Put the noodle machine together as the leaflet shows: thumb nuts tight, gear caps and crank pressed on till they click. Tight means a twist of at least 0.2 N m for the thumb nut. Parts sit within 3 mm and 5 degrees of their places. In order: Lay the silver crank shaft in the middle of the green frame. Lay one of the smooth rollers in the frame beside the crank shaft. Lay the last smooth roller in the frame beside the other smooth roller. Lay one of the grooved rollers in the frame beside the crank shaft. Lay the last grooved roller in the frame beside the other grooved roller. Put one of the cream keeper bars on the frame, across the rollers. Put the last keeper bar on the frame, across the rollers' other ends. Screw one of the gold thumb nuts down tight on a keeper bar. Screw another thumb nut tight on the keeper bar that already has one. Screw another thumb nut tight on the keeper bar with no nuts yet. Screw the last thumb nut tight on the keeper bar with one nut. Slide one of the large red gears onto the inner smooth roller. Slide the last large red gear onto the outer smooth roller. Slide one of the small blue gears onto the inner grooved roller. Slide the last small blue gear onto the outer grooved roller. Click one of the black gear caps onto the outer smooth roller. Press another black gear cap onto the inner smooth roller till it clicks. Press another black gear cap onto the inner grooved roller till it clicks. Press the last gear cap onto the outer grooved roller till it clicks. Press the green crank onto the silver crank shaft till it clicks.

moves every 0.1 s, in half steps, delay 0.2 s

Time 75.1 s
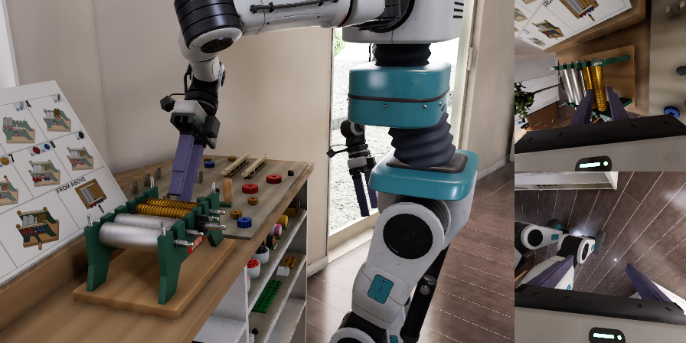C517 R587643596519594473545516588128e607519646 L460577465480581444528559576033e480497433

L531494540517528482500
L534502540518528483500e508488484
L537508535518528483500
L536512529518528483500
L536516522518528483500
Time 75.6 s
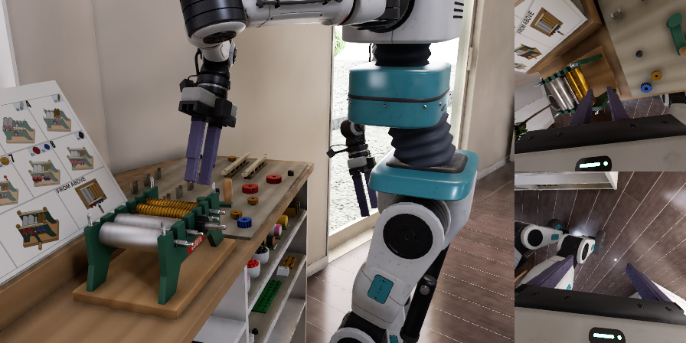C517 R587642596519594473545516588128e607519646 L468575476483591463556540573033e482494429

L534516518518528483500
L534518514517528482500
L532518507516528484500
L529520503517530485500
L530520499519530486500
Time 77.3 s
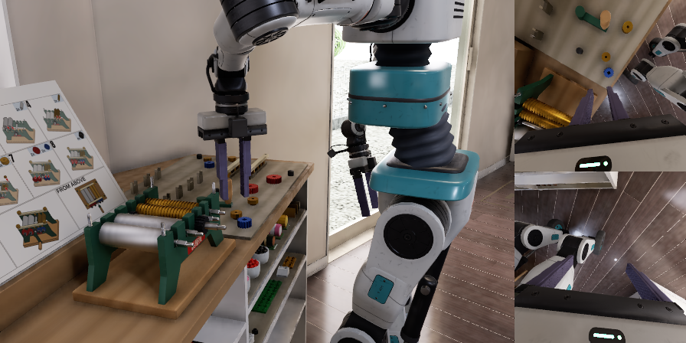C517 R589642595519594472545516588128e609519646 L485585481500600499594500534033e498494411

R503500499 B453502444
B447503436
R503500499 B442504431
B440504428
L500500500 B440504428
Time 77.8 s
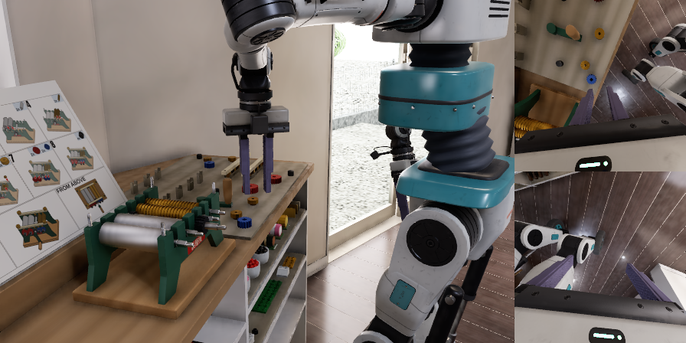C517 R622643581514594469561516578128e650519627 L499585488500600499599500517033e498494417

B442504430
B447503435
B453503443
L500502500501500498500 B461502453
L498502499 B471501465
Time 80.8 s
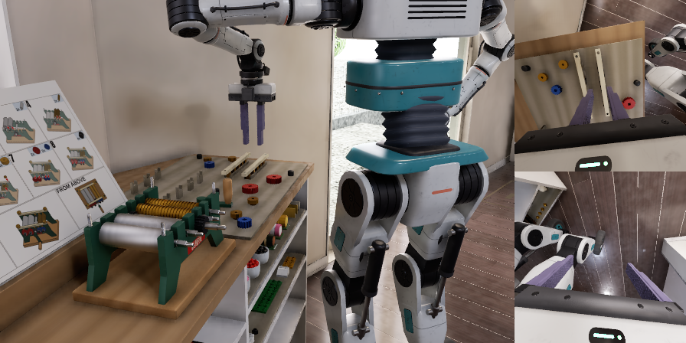C517 R649643614497594467591516538128e697519640 L496585592500600500594500466033e461494530

hold
hold
hold
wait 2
L483506503
L464516510
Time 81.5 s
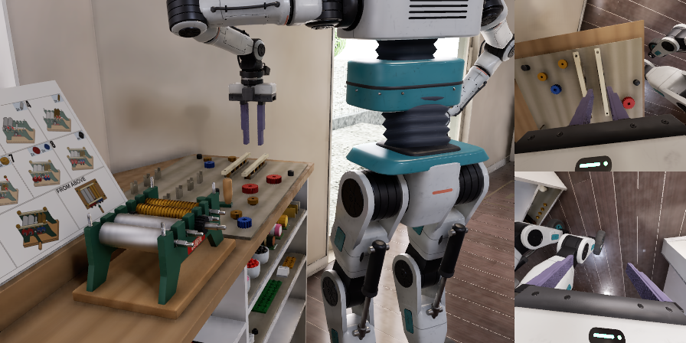C517 R649643614497594467591516538128e697519640 L496585592500600500594500466033e461494530

L447530515
L441542516500498500500
L459550511
L481554504
L494544501
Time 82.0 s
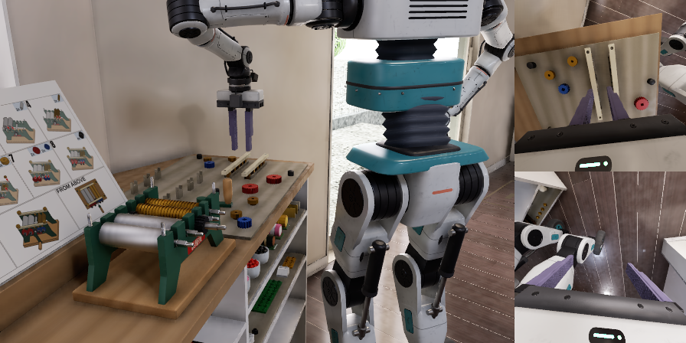C517 R649643614497594467591516538128e697519640 L485592595501600499594499467033e460495531

L500530500
L500516500
hold
hold
L500498500500500500467
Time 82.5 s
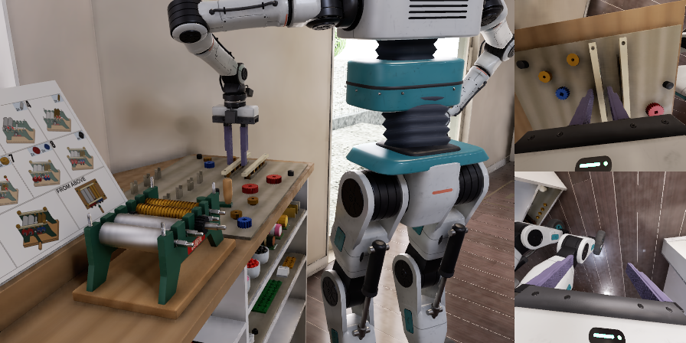C517 R649643614497594467591516538128e697519640 L484601595500600500594500467033e460497534

hold
L500500500
hold
hold
hold
hold
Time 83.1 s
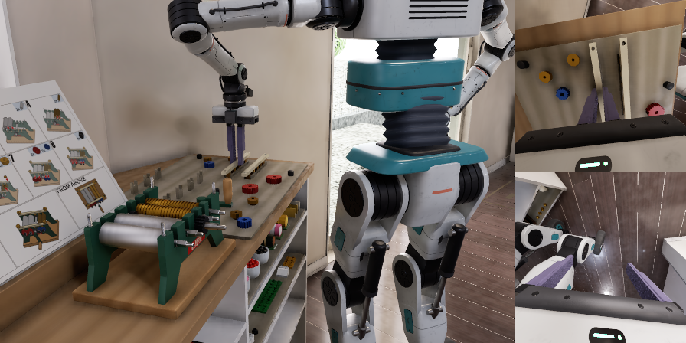C517 R649643614497594467591516538128e697519640 L484601595500600500594500467013e460497534

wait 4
L499502497
hold
hold
L501486498
L501468498
L502442504
L504422501
L512418496
L522428493
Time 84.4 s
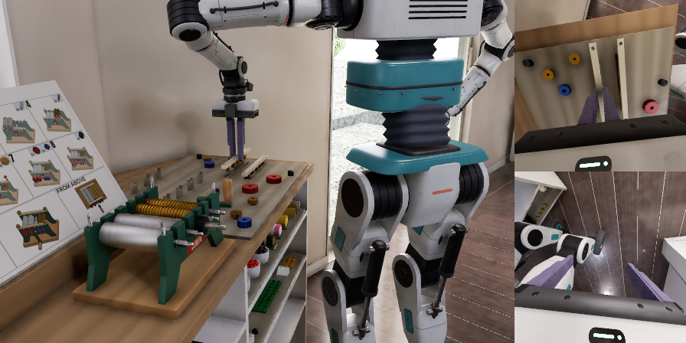C517 R649643614497594467591516538128e697519640 L484594595500600500594500467013e461495531

L524448492
L523468494
L515486496
hold
hold
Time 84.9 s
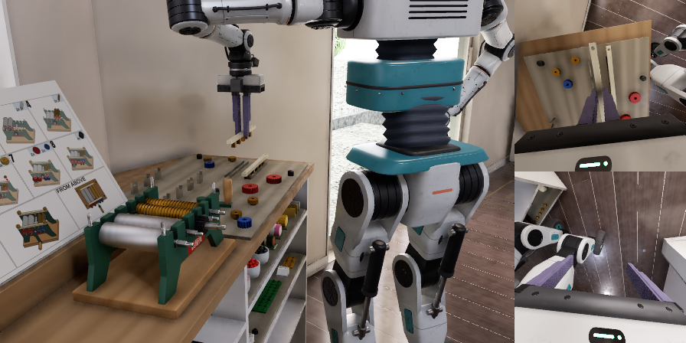C517 R649643614497594467591516538128e697519640 L489578593500600500594500467013e461493526

hold
L500498500 B500500502
B500500509
B500500519
B500500528
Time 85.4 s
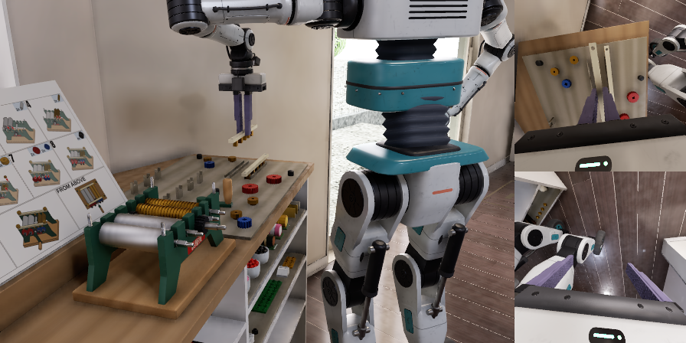C517 R648643614497594467591516539128e696519640 L489578592500600500595500468013e461493525

L498498499 B499500537
B499500546
R499500502 L499498497 B500500554
B501500561
B500500566
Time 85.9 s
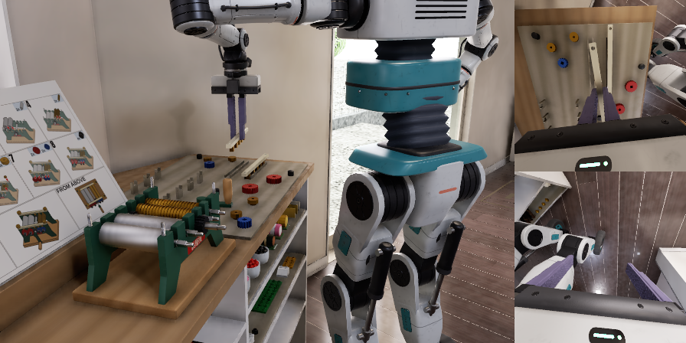C517 R640642620502594467585516551128e685519651 L485577577500600500598500481013e466493509

B500500571
B500500575
B500500577
B500500578
L501498498 B500500579
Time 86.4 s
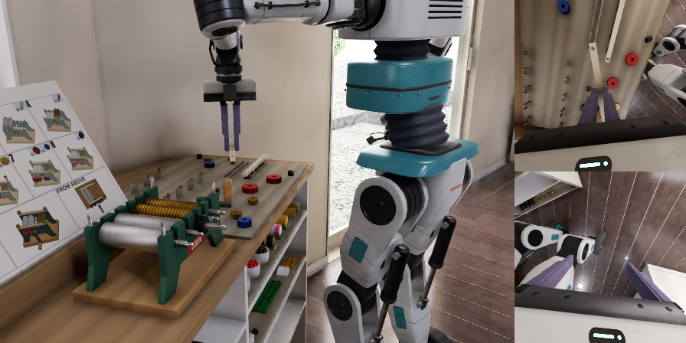C517 R619643629511594468568516572128e656519670 L482577545500600500600500508013e482493476

B500500578
B500500575
B500500572
B500500567
B500500561
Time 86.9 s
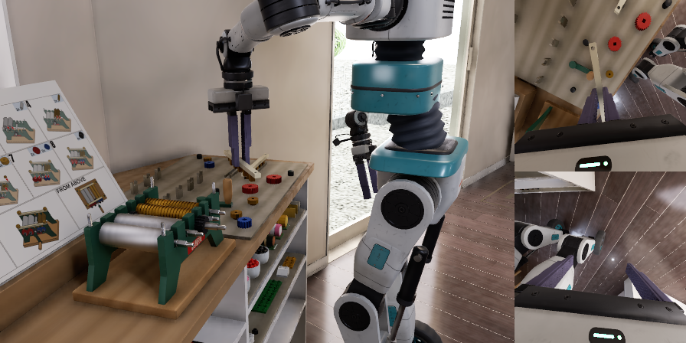C517 R594643632520594473541516590128e611519683 L490577508500600500592500539013e516493440

B500500554
L499498502 B500500547
B500500539
B500500530
L501498503 B500500520
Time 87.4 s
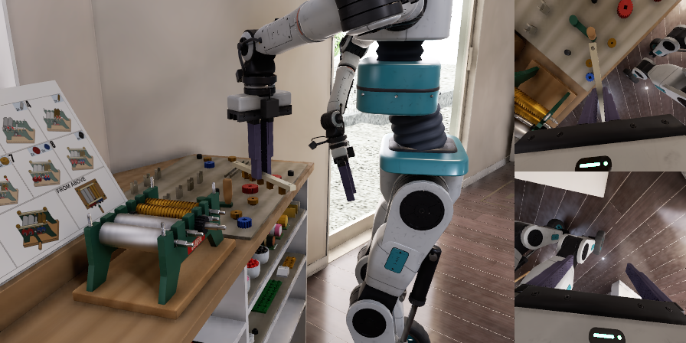C517 R578643629525594478523516596128e585519683 L501578488500600500582500557013e539493426

B500500511
R503500499 L499498502
hold
hold
hold
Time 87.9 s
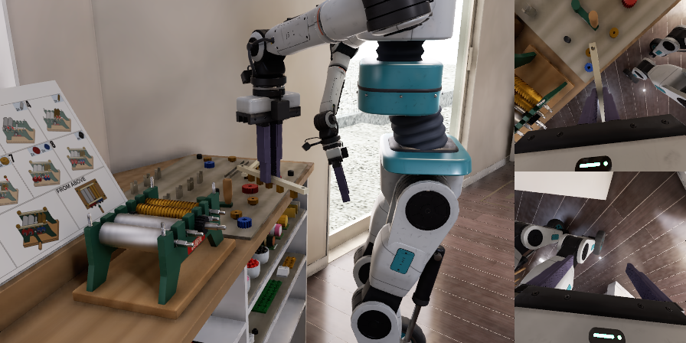C517 R575642628526594479519516597128e580519683 L504577484500600500580500560013e544493424

L482482488500508500500
L461466476500518500500
L444452465501526498500
L433444457501532498500
L423442453501534498500
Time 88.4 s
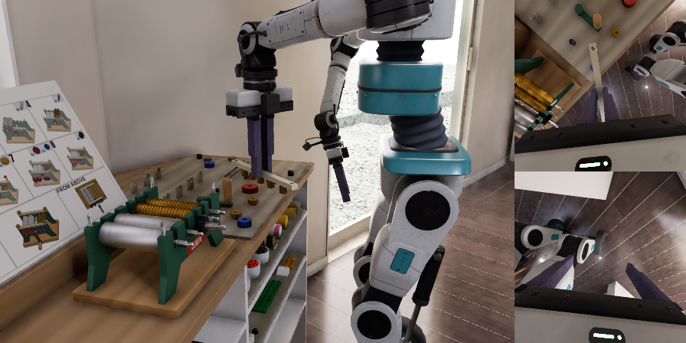C517 R575642628526594479519516597128e580519683 L498573481501600500585499552013e544492424

L420444453500536500500
L418450454500536500500
L416456453500536500500
L413466453500536500500
L408478454499538502500
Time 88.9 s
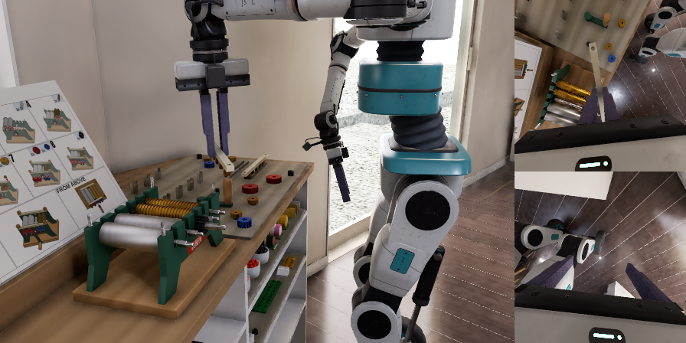C517 R575642628526594479519516597128e580519683 L474557467504600501598496518013e536490427

L404494457498538503500e445494538
L402510460498536506500e440496542
L402528463497536508500e439504548
L410542468496534507500e442512553
L432536478497526505500e457512546
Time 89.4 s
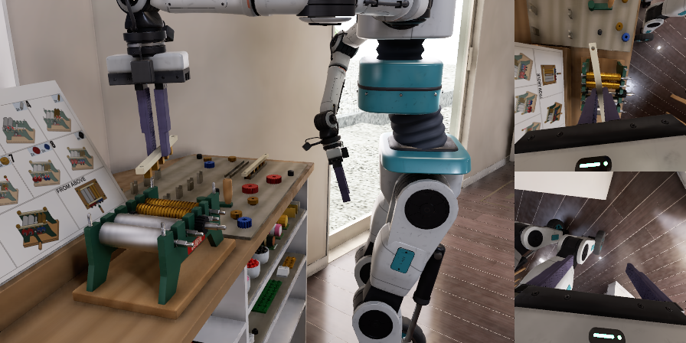C517 R575643628526594479519516597128e580519682 L448557456503600501598498483013e519490439

L458526486497518505500e470508530
L478516493496512502500
L489508498
L497502498499502502500
hold
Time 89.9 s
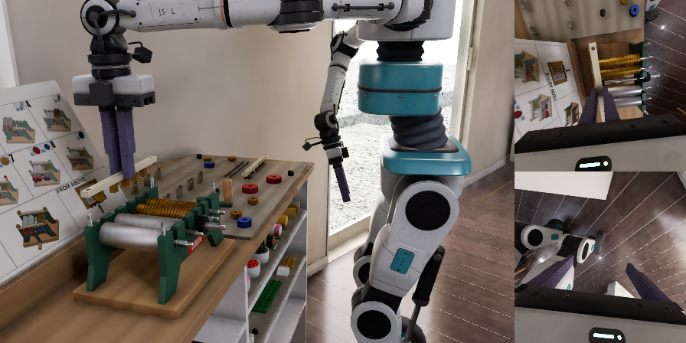C517 R575642628526594479519516597128e580519683 L437564452501600499594499467013e512492447

hold
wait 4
L499496502
hold
hold
hold
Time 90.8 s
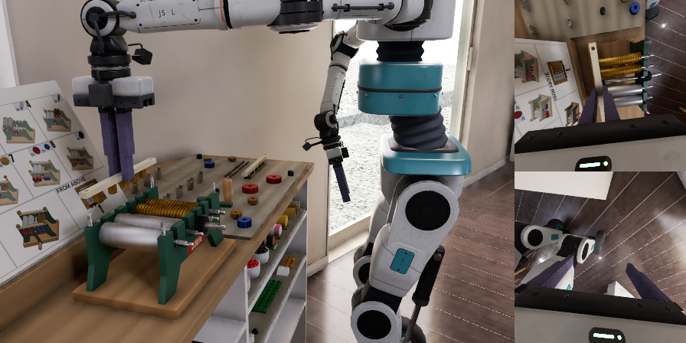C517 R575642628526594479519516597128e580519683 L437564452500600499594500467013e512492447

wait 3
L501508498
L502520494
L501524496
L501524498
L502520501
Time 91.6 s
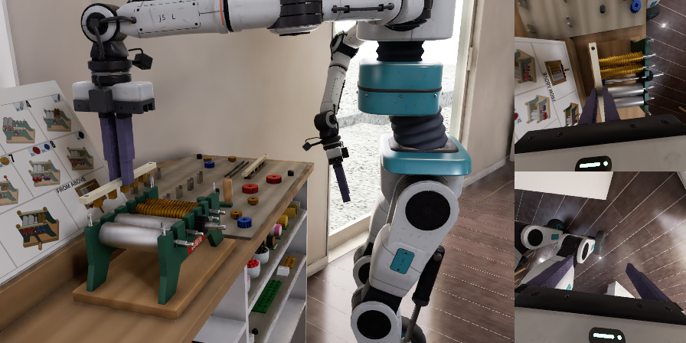C517 R575642628526594479519516597128e580519683 L437567451500600499594500467013e512493447

L500518500
L500518500
L500518500
L500516500
L500514500
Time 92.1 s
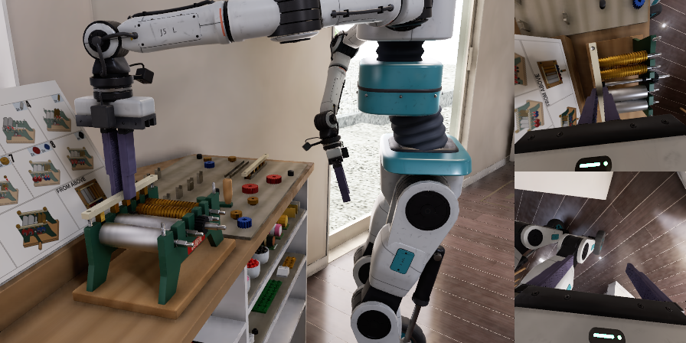C517 R575642628526594479519516597128e580519683 L437574451500600499594500467013e511496448

L500510500
L500504500
L500502500
hold
hold
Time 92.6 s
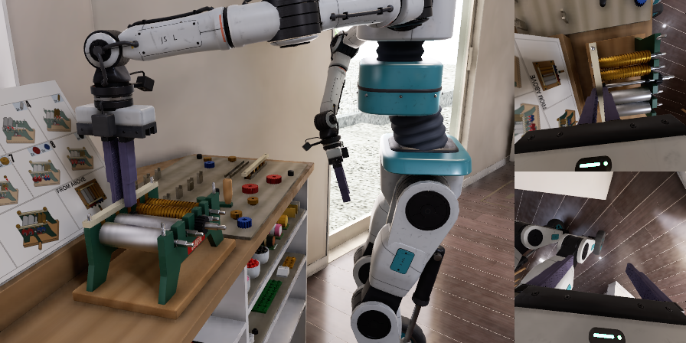C517 R575642628526594479519516597128e580519683 L437576452500600500594500467013e511497448

L500502500499500502511
hold
hold
L500502500498500499500
hold
hold
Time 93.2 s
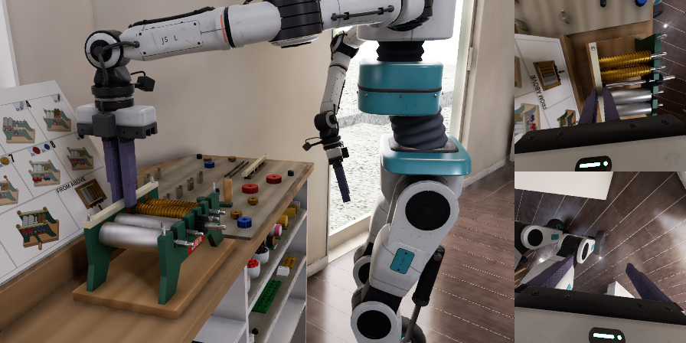C517 R575643628526594479519516597128e580519683 L437576452500600500594500467024e511498448

hold
hold
L500474500
L502450504500500500508
L513438531
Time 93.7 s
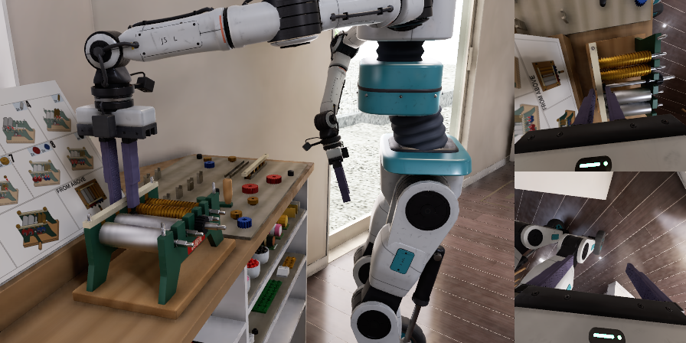C517 R575643628526594479519516597128e580519683 L437575452500600499594500467024e511497448

L526442561
L534458581e515478481
L539480592e510486490
L541496596e501496498
L541502596e499498502
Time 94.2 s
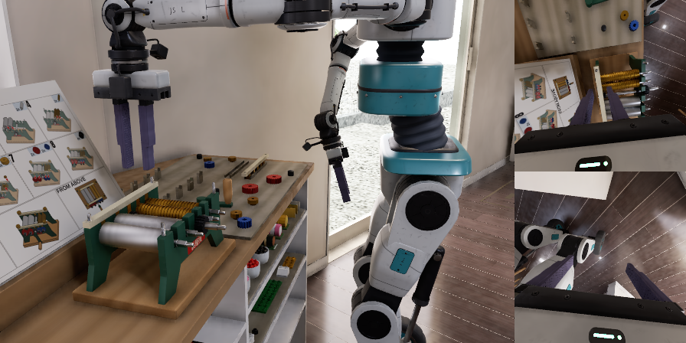C517 R575643628526594479519516597128e580519683 L443562466499600499594501467032e515492444

L543508597
L543512597
L541516596
L541518596
L541518596
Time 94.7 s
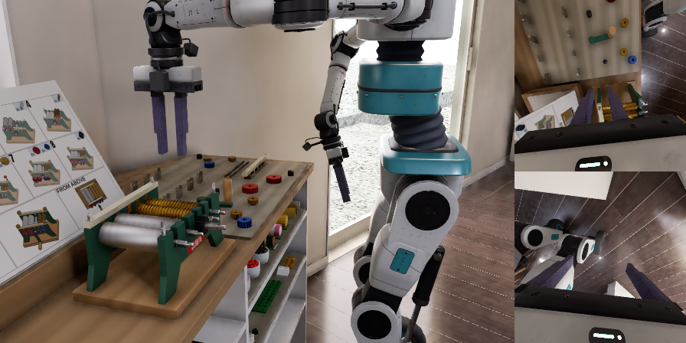C517 R575643628526594479519516597128e580519683 L456564495499600499594500467032e513492446

L543520594e475506534
L543522594e472506541
L541522593e470510547
L541526593e471512550
L542528591e471518557
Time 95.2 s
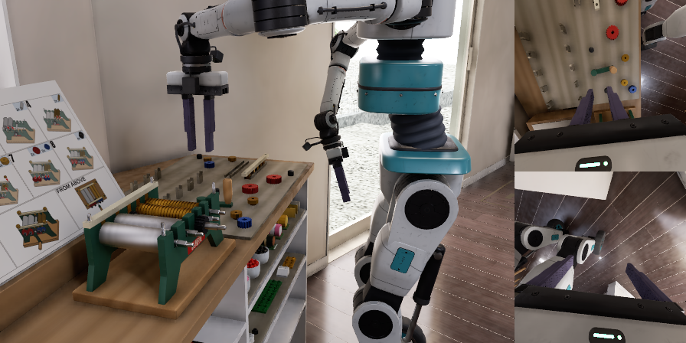C517 R575642628526594479519516597128e580519682 L467569518500600499594500467032e507494454

L539526592e472516563
L541526593e474514567
L541528593
L539528592
L539528592
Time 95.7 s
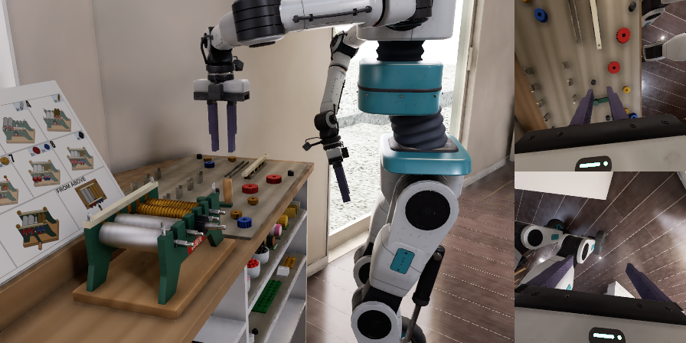C517 R575642628526594479519516597128e580519683 L479578547500600499594500467032e498499475

L539528592
L539528592
L538528593e502520583
L538526593503500499500e507518587
L536524590e511512587
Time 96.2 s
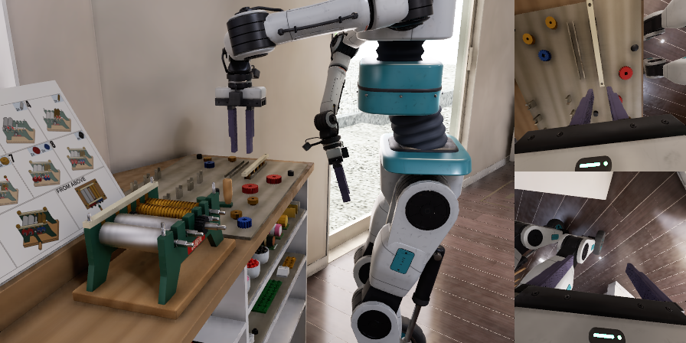C517 R575642628526594479519516597128e580519683 L489585570500600499594499467032e496505494

L527518571e513512567
L518510548
L509504526
L504502512
hold
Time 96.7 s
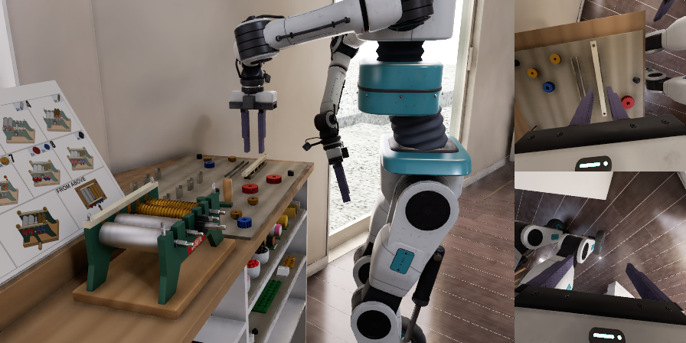C517 R575642628526594479519516597128e580519683 L497590589500600499594499467032e499509515

hold
hold
L501514503
L503528507
L506538506
L502540504
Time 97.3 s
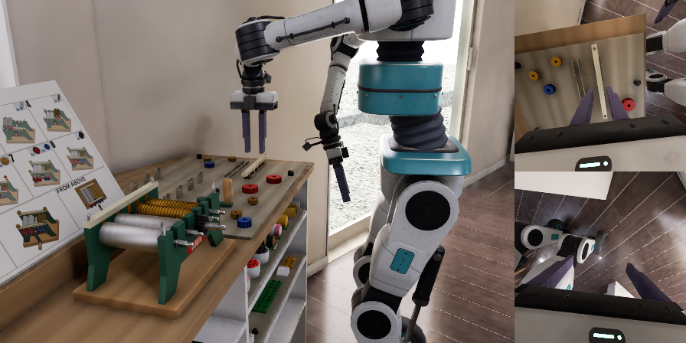C517 R575642628526594479519516597128e580519683 L497592590500600500594500467032e500511517

L499536502
L500526500
L502512501
L502504501
L500500500
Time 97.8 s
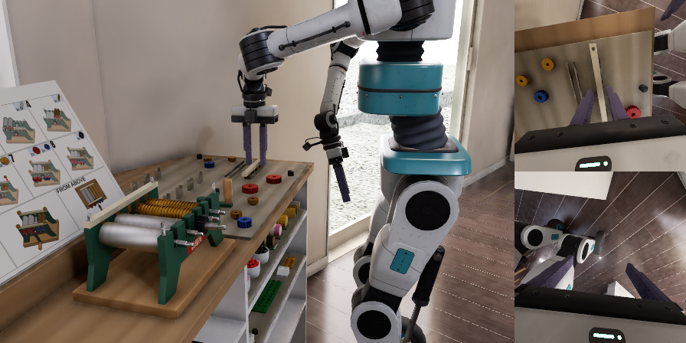C517 R575642628526594479519516597128e580519683 L498601591500600500594500467032e501515518

L498500499500500500468
hold
hold
hold
hold
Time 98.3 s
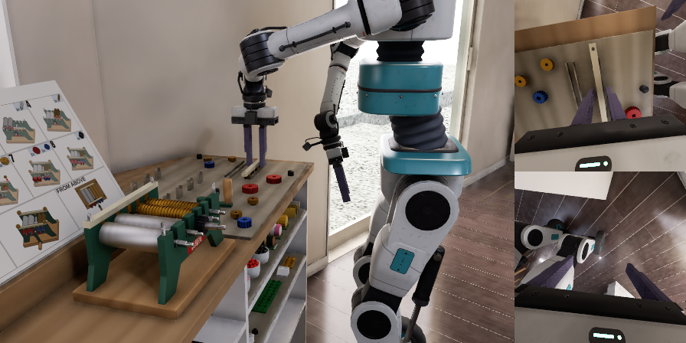C517 R575642628526594479519516597128e580519683 L498601591500600500594500467013e502515518

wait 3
L500472500
L501444496
L495426475e479456467
L489422444500500500500
L485430422
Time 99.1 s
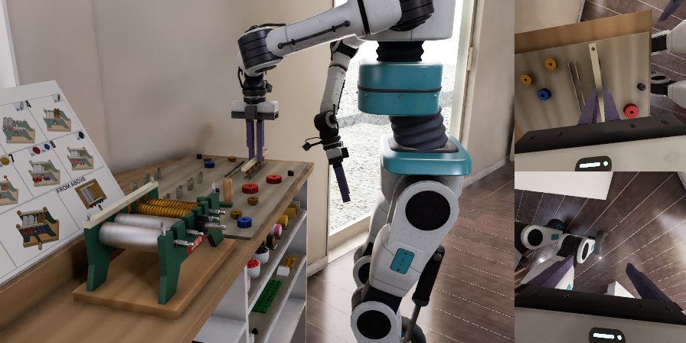C517 R575643628526594479519516597128e580519683 L498595590500600500594500467013e500512517

L482446408
L481458400
L482464398
L480466397e507472404
L479468396e515470404
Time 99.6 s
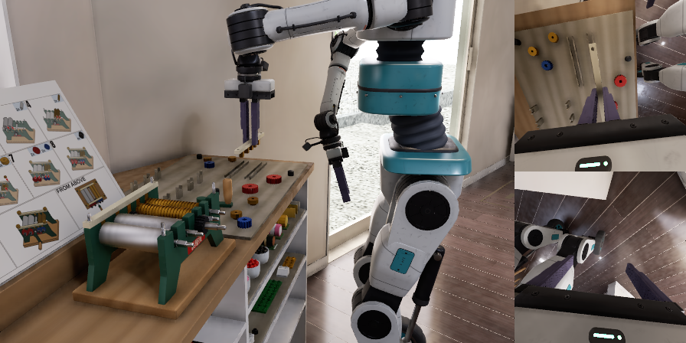C517 R575643628526594479519517597128e580519683 L494579569500600501594501467013e495503494

L480470394
L480472394
L479472396
L479474396
L481474396
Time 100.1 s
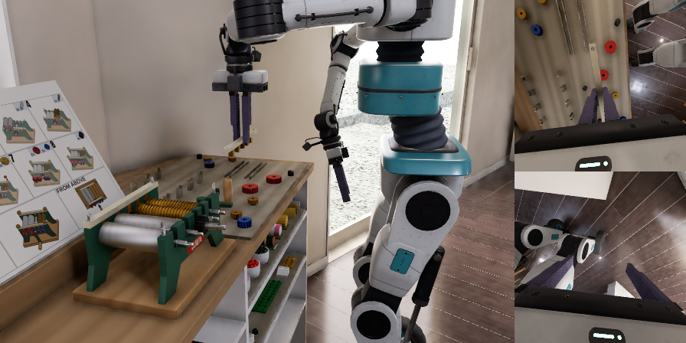C517 R575642628526594479519516597128e580519683 L488570540500600501594500467013e501497466

L480476397e551482428
L479476396e554482435
L479476396e557484437
L480478394
L480478394
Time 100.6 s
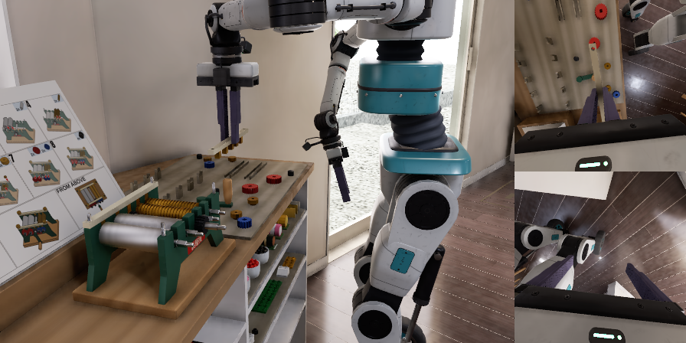C517 R575642628526594479519516597128e580519682 L482563512500600501594500467013e515492444

L479480396
L479482396
L480486394
L478488393
L481494393
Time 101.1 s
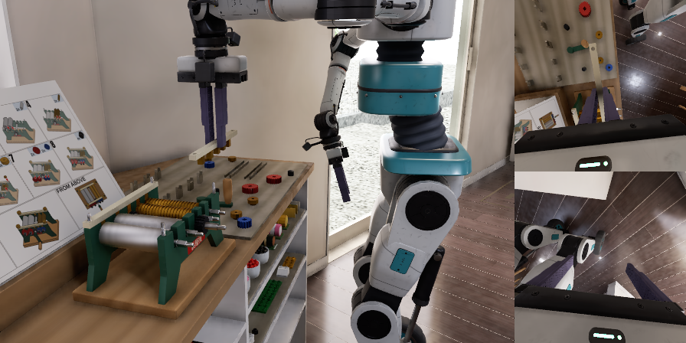C517 R575642628526594479519516597128e580519683 L475558480500600501594500467013e533491429

L481500393
L481512396
L483522404
L489528427
L493526454
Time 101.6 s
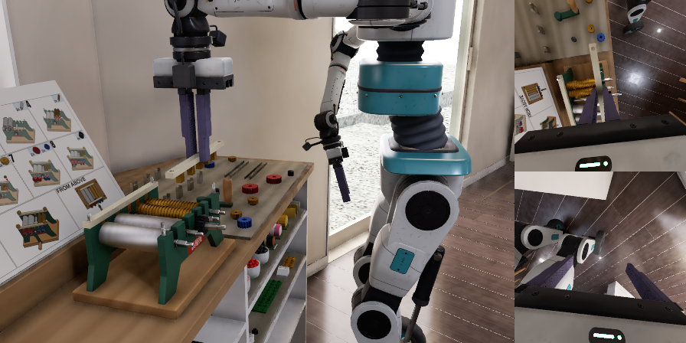C517 R575642628526594479519516597128e580519683 L470558453500600501594500467013e540491425

L497518476
L498506492
L499500497
hold
hold
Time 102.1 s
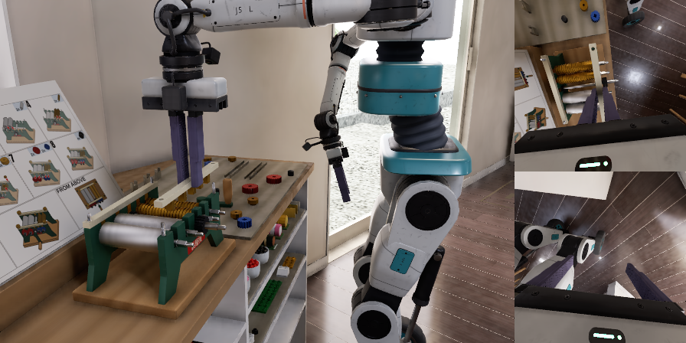C517 R575642628526594479519516597128e580519683 L468564441500600500594500467013e541492425

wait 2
L499508502497500501500
L497516501
L500522500
L500524500
L500520500
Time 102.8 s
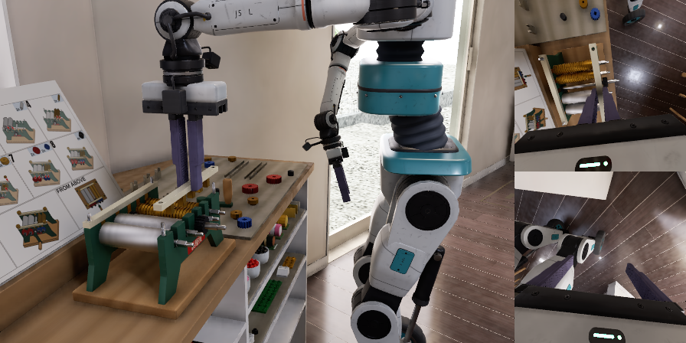C517 R575642628526594479519516597128e580519683 L468566441500600499594500467013e541492425

L500518500
L500518500
L500518500
L500516500
L500514500
